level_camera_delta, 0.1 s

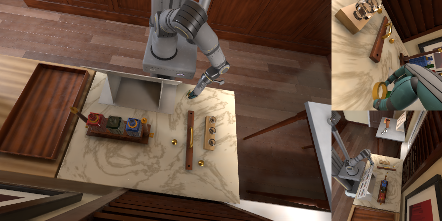R 205 752 419, -28 94 18, -56 -1 -83, 20, tips 12 16 105, 13 60 105, 6 37 53. Base. Camera 802, 7 92 39, 100 -8 0

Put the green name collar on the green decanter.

R500433500501509500485t501516497i502485497m500500500
